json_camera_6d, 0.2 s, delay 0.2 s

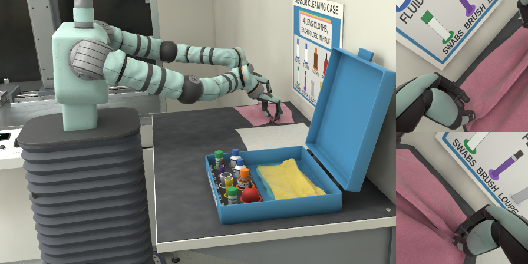R 277 -51 1783, 14 93 34, 99 -15 0, 0, tips 14 37 102, 17 48 105, 3 46 104. L 261 -137 1947, 11 93 34, -99 13 -1, 14, tips 13 -26 104, 18 -53 105, 3 -53 106. Base. Camera 591, -7 -94 -34
{"right": {"position": [0.277, -0.051, 1.783], "rotation": [-0.057, -0.338, 0.940, 0.988, -0.153, 0.005], "gripper": 0.000, "thumb": [0.014, 0.037, 0.102], "index": [0.017, 0.048, 0.105], "middle": [0.003, 0.046, 0.104]}, "left": {"position": [0.261, -0.137, 1.947], "rotation": [0.055, 0.337, -0.940, -0.992, 0.126, -0.013], "gripper": 0.014, "thumb": [0.013, -0.026, 0.104], "index": [0.018, -0.053, 0.105], "middle": [0.003, -0.053, 0.106]}, "base": [0.000, 0.000, 0.000]}

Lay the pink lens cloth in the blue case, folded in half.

{"right": {"position": [0.277, -0.049, 1.784], "rotation": [-0.056, -0.338, 0.939, 0.988, -0.151, 0.004], "gripper": 0.000, "thumb": [0.015, 0.050, 0.096], "index": [0.017, 0.036, 0.100], "middle": [0.004, 0.043, 0.102]}, "left": {"position": [0.254, -0.128, 1.948], "rotation": [0.055, 0.337, -0.940, -0.992, 0.126, -0.013], "gripper": 0.026, "thumb": [0.013, -0.019, 0.104], "index": [0.018, -0.060, 0.105], "middle": [0.003, -0.060, 0.105]}, "base": [0.000, 0.000, 0.000]}
